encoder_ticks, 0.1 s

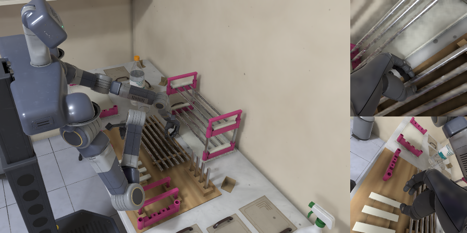R joints 46 32 -86 118 52 -81 -23, 314 7 913, 0 2 -100, 13 99 2, 27, tips 15 26 124, 24 68 125, 6 68 125, -10 40 66, -21 39 59. L joints 15 55 -77 51 41 -61 41, 594 90 768, -28 0 -96, -96 0 28, 17, tips 15 -31 124, 24 -62 125, 6 -62 125, -10 -41 65, -21 -39 59. Torso joints 609. Base. Camera -73 -994 1868, 43 67 -61, 86 -50 6
2570,2412,1072,3392,2636,1129,1782,27,15,26,124,24,68,125,6,68,125,-10,40,66,-21,39,59,2219,2674,1175,2629,2516,1354,2509,17,15,-31,124,24,-62,125,6,-62,125,-10,-41,65,-21,-39,59,609,0,0,2048

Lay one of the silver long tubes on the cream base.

2570,2412,1071,3392,2636,1129,1782,27,16,26,124,24,68,125,7,68,125,-10,40,66,-22,39,59,2221,2672,1174,2628,2513,1358,2509,10,15,-34,124,24,-57,125,6,-57,125,-10,-41,66,-21,-39,59,609,0,0,2048
